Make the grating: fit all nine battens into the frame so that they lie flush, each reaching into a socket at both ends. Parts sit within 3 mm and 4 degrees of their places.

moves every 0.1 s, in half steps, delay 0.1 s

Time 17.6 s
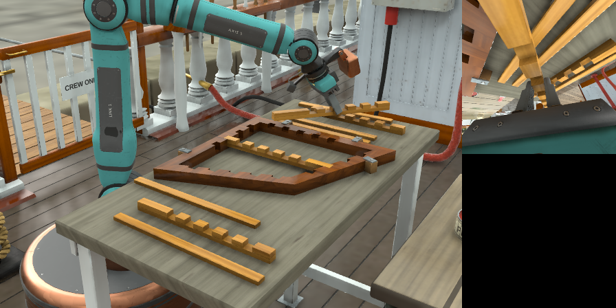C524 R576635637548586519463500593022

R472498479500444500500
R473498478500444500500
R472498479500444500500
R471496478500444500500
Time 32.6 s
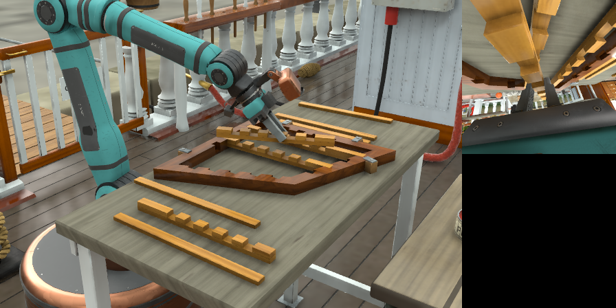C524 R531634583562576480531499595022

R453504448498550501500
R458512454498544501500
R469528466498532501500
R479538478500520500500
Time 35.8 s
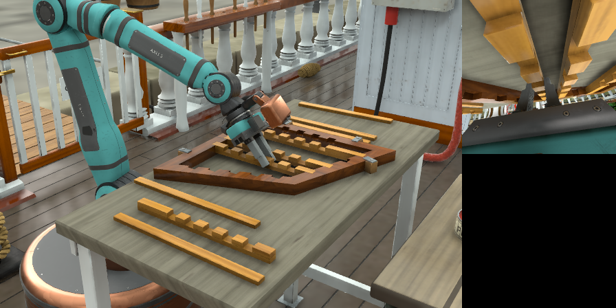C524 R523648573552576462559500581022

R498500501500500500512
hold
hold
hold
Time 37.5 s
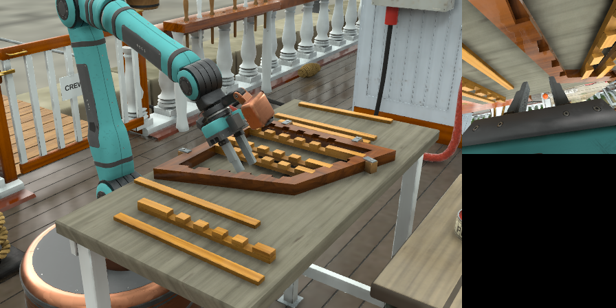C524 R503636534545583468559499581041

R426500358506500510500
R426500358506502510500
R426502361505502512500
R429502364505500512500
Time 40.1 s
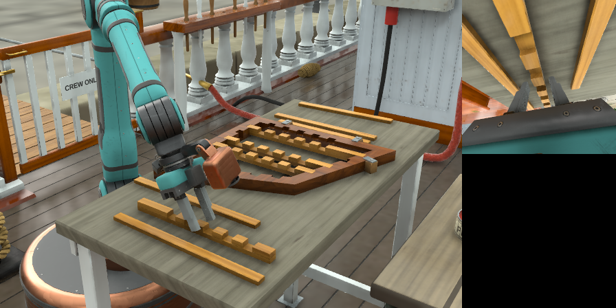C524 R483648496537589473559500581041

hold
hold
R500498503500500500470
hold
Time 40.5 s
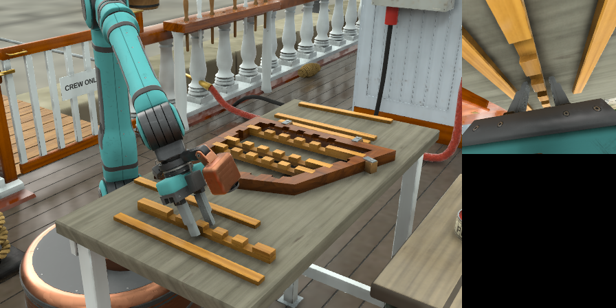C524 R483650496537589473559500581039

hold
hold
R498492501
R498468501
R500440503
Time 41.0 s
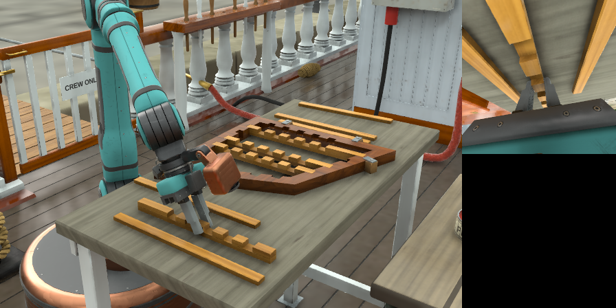C524 R483649496537589473559500581022

R504414515500490500500
R513408528500480500500
R522428544500464500500
R529456556500454500500
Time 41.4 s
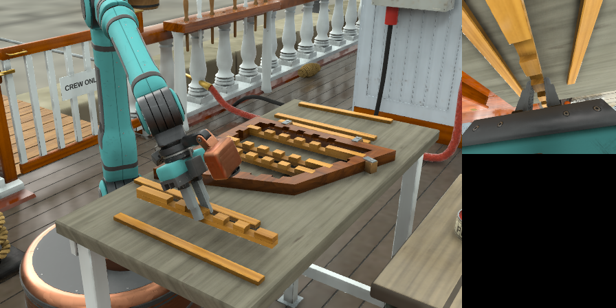C524 R484638498538589475554500584022

R534480565502448499500
R537492568502446499500
R537496568502444499500
R535496570500444500500
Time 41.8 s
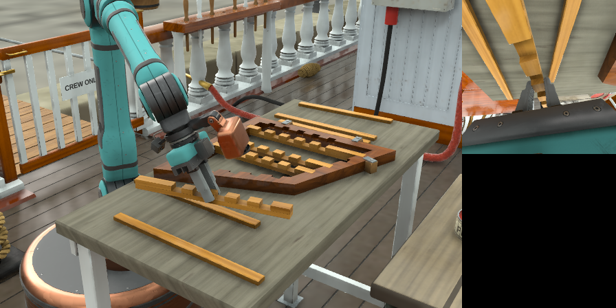C524 R490635506543589486531500595022

R535496570500444500500
R535498570502444499500
R534498571502444499500
R533498569502444499500
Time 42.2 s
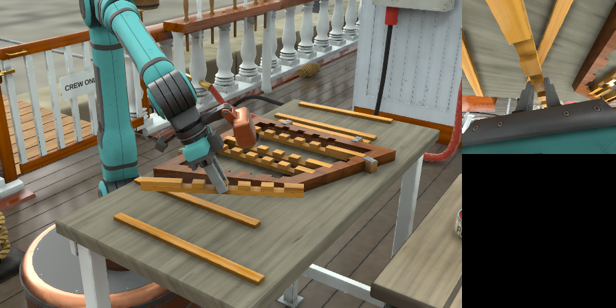C524 R495635517545589499502500600022

R534496571500444500500
R533496569500444500500
R533498569500444500500
R533498569502444499500
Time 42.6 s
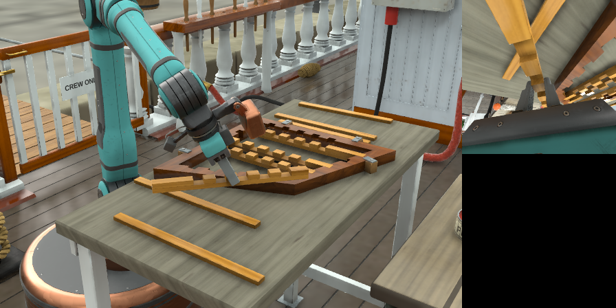C524 R501635527543589512473501596022

R531498568502444499500
R531496568502444499500
R530496566500444500500
R530496569500444500500
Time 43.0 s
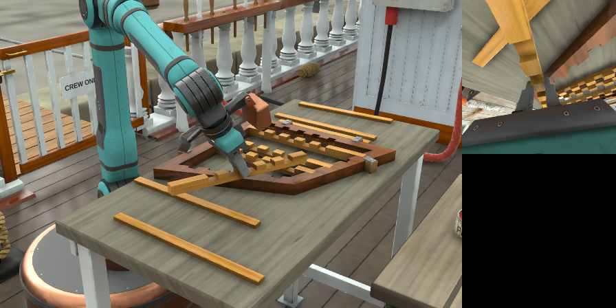C524 R507635538537589526443500582022

R529496568500444500500
R530496569501444502500
R530496566503444500500
R530498566503446500500
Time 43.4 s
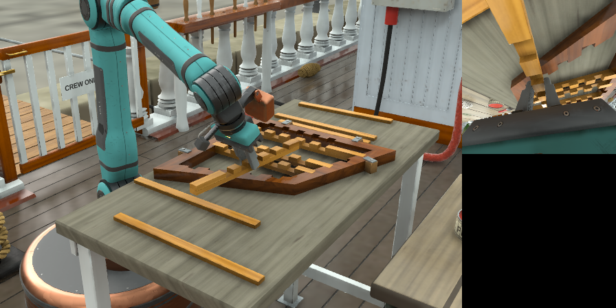C524 R511635547529589534424500565022

R529498565502446499500
R527496566500444500500
R527496566500444500500
R529496565500444500500
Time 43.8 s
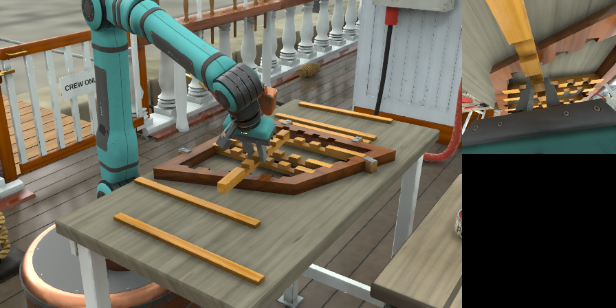C524 R515635556518589541408500540022

R529498565500444500500
R527498563500444500500
R527496563500444500500
R527496563500446500500
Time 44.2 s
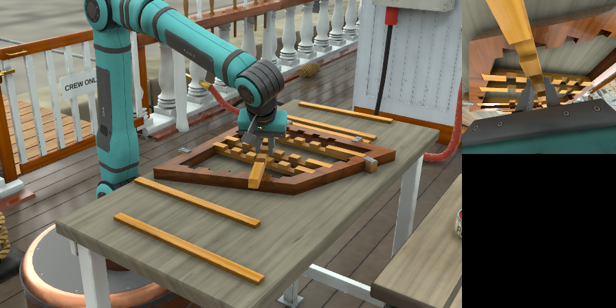C524 R520635566505589545401500512022

R527496563502446499500
R527496563500444500500
R529498562500444500500
R528498560500444500500
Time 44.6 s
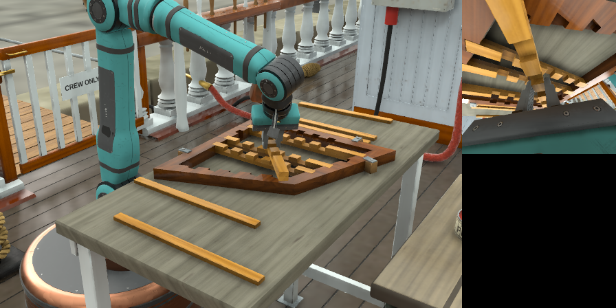C524 R525635576491589544402500479022

R528496560500444500500
R528496560501446502500
R528496560501444502500
R529498559501446502500
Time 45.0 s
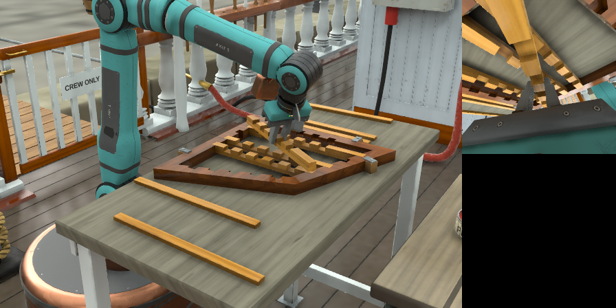C524 R529635584480589540411500455022

R529498559500444500500
R529498556502446499500
R526504552500450500500
R523514546500458500500
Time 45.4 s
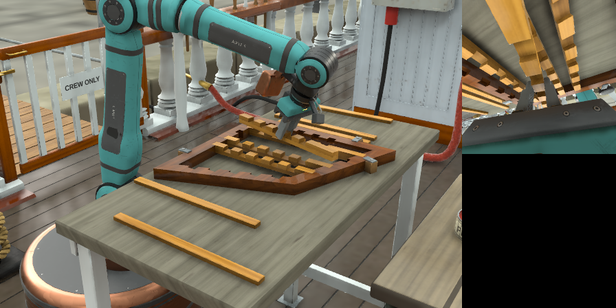C524 R533635592469589533427500431022

R517528533500470500500
R510536521502482499500
R502532509
R498520504500496500500
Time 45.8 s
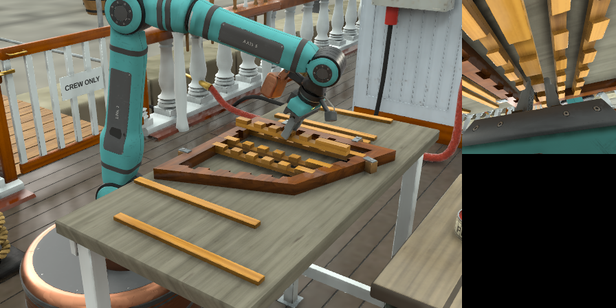C524 R536640597464589528440500420022

R498506501500498500500
hold
hold
R498498501
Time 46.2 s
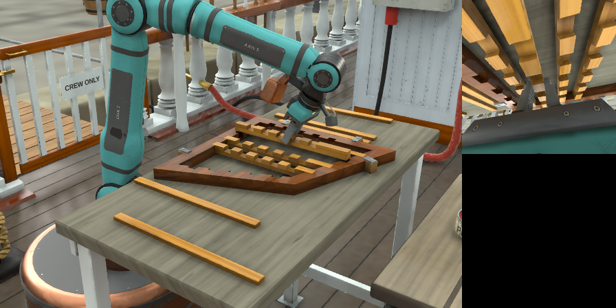C524 R536641597464589527440500420022

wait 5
R500502500
R500504500
R500506500
R498506501
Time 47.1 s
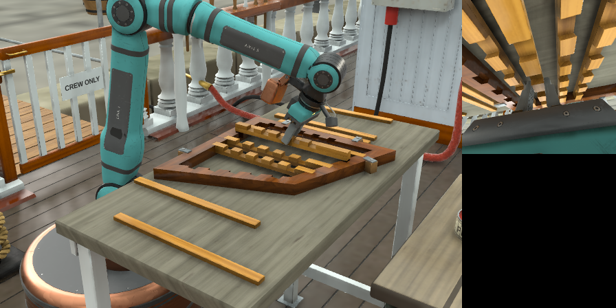C524 R536642597464589527440500420022

R497506503
R497506503
R496508501
R497510500
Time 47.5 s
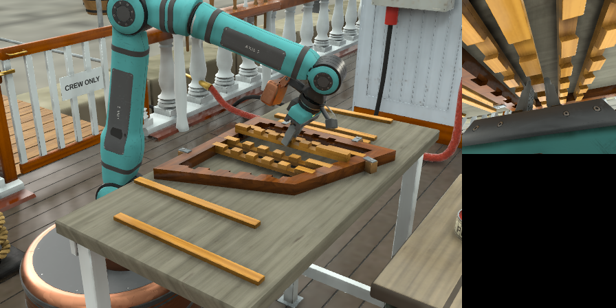C524 R536643597463589528440500420022

R499512498
R499512498
R500514500
R498514501
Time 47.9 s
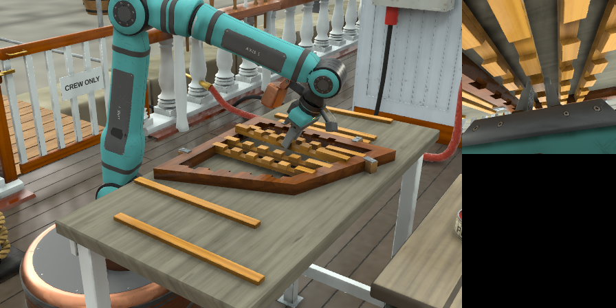C524 R536645597463589527440500420022

R498512501
R498512501
R498512501
R498508501
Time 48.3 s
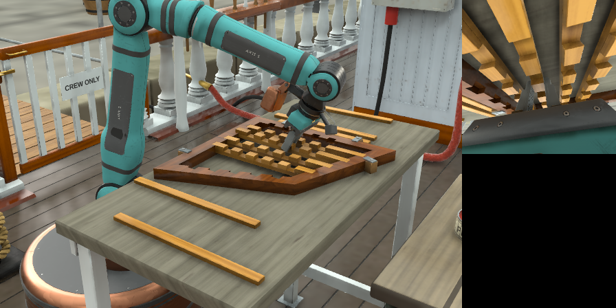C524 R536648597464590527440500420022

R498506501
hold
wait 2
R498498501500500500500
hold
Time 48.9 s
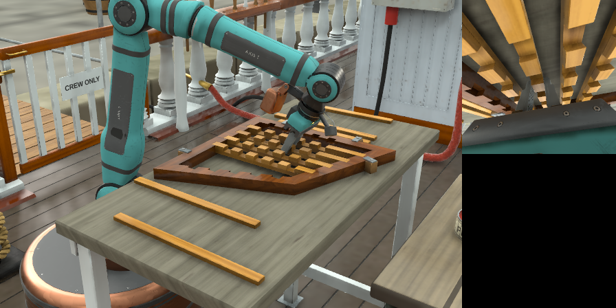C524 R536648597464589527440500420022

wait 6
R498498501500500500512
hold
hold
hold
R497490500
R497466500501500502500
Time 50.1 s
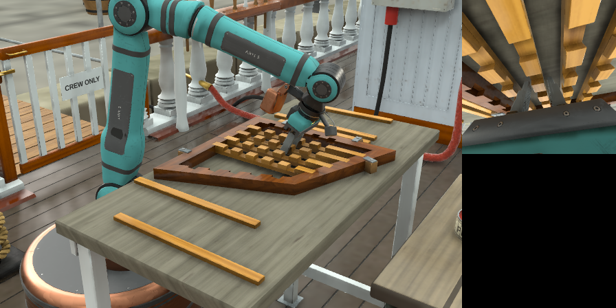C524 R536648597464589527440500420034

R496440498501502502500
R489428493501514502500
R480430486501526502507
R471452478501540502500
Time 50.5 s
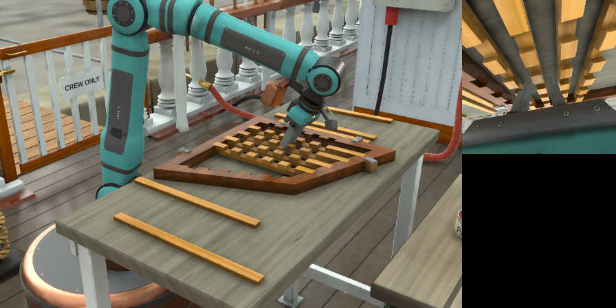C524 R535640596465589529436500423037

R463470471501548502500
R461488470503554503500
R462494467503556503500
R462496467503556503500
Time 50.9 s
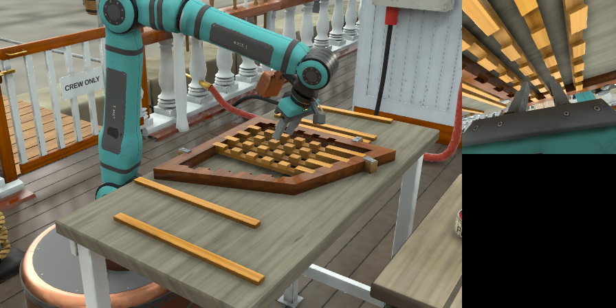C524 R530636592472588538419500442041

R462498467504556502500
R460498466503556500500
R462498464503556500500
R462498464503554500500
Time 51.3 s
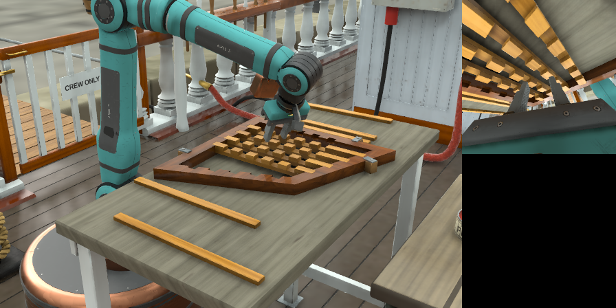C524 R525636587483587546407500465041

R465496464503554500500
R465498464503554500500
R462496464503556500500
R463498463503556500500
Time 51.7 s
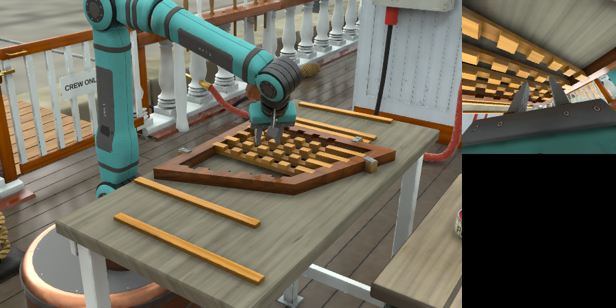C524 R520636582496586550400500492041

R463498463503556500500
R463498463503556500500
R463498463503556497500
R462498461503556497500
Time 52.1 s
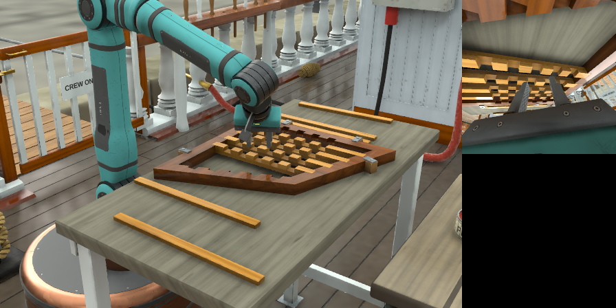C524 R514636575513585551403500525041

R464496460503556497500
R464498460502556499500
R464496460502556499500
R464498460502556499500
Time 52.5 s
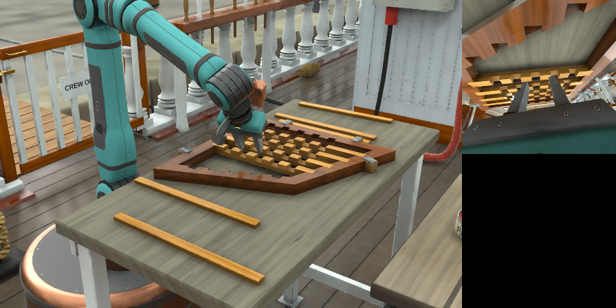C524 R509636569528584546415500552041

R462498459502556499500
R462498459502556499500
R462498459502556496500
R461496457502556496500
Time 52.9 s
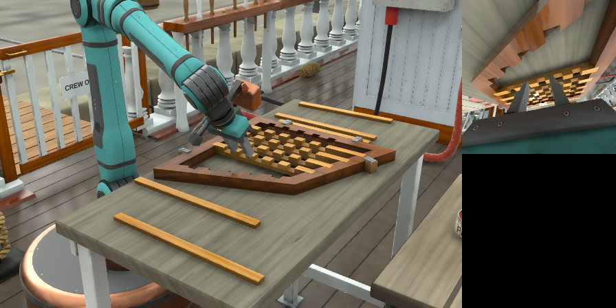C524 R503636563541583537433500575041

R461496457502556496500
R462498456500556497500
R462496456500556497500
R460498456500556497500
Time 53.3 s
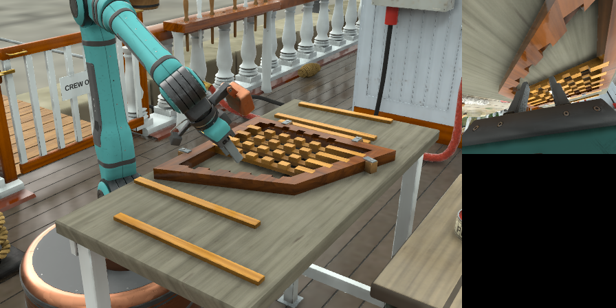C524 R498636556552582524458500591041

R458496454500556497500
R458498454500556497500
R458498454500556497500
R457498455499556496500
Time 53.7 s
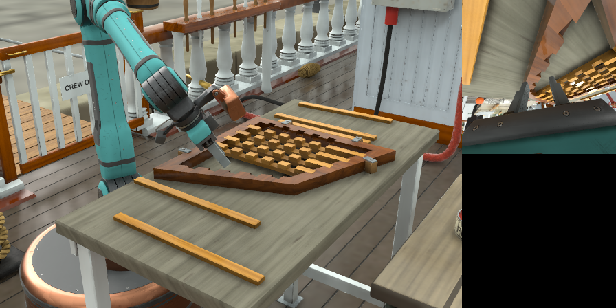C524 R492636550557581511482499598041

R457496455497556497500
R456498454497556497500
R456498454497556497500
R456498454497556497500
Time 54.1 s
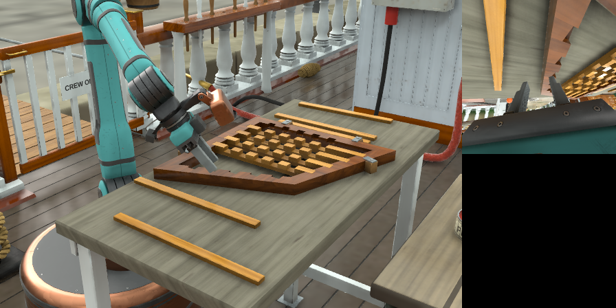C524 R486636543559580494511500599041

R456498454497556497500
R454496455497556497500
R454500455497554497500
R458508460497548497500
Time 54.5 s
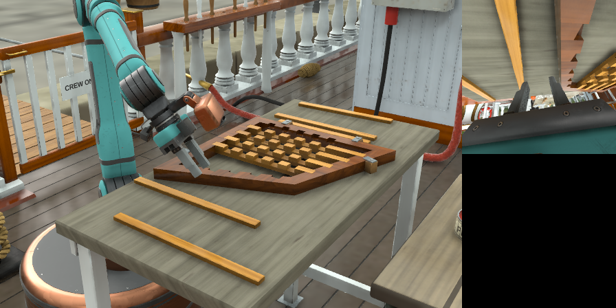C524 R479636536556579476539500592041

R463520466499542498500
R474536475499530498500
R483542486
R492534494
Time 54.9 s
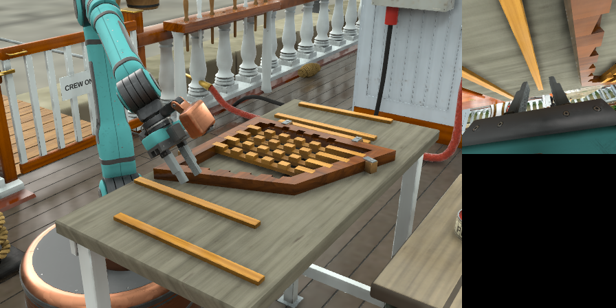C524 R474639531551579465558500582041

R496520498
hold
hold
hold
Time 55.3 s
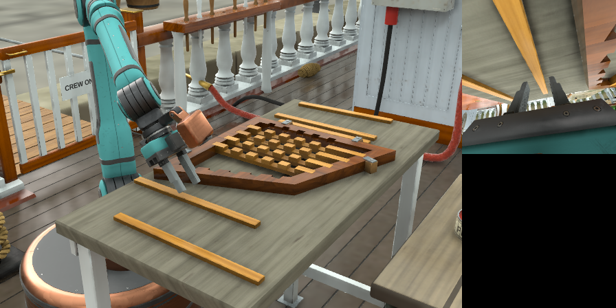C524 R474643530550578463559500580041

R498500501
R497516500
R497532500
R497542500
R498540501
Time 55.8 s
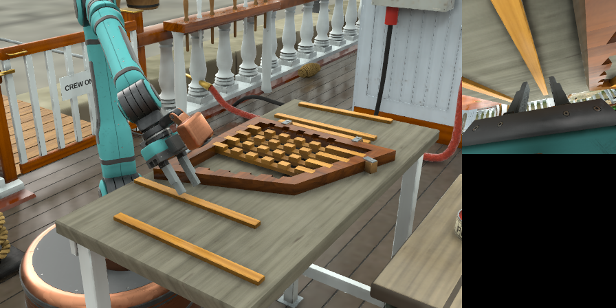C524 R474645530550578463559500580041

R498528501
hold
hold
R498500501500500500470
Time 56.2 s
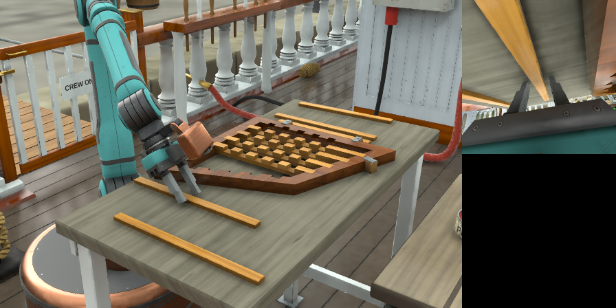C524 R474650530550578463559500580041

hold
hold
hold
R498494501
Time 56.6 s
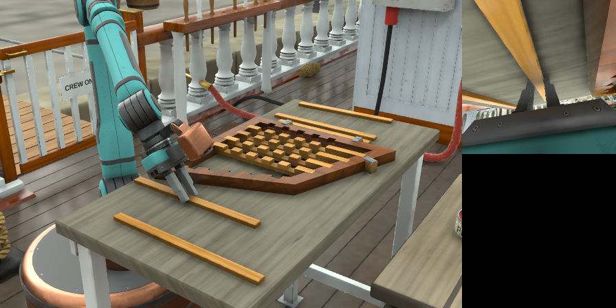C524 R474650530550578463559500580021

R497470500
R500442503500498500500
R506418513500492500500
R515410527500482500500
R528428545499468498500
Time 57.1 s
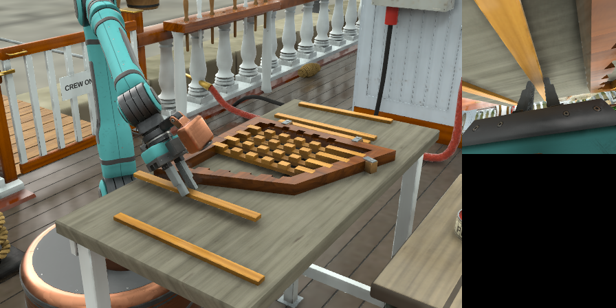C524 R475641531551579465557500582021

R536454558499458498500
R543478569499452498500
R545492572502448499500
R545496575502446499500
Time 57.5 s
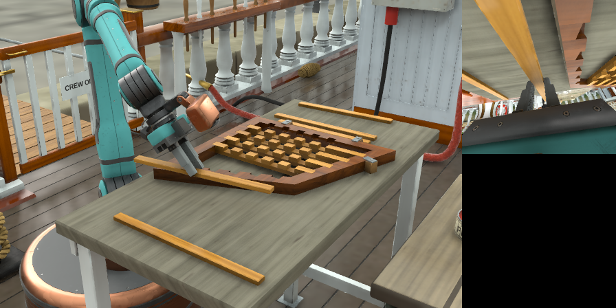C524 R481635540557578476537501593021

R545498575502446499500
R545500575502446499500
R545500575502446499500
R543500576502446499500
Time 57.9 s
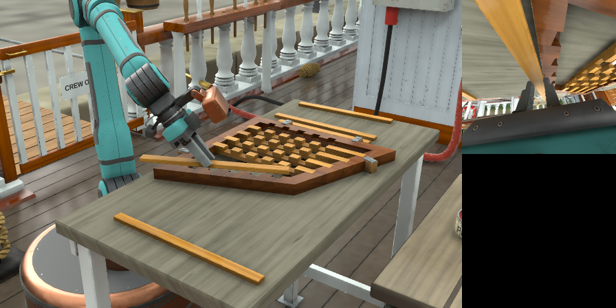C524 R488635551562578493510501599021

R543498576502446499500
R543498576500446500500
R543498576500446500500
R542498574500446500500
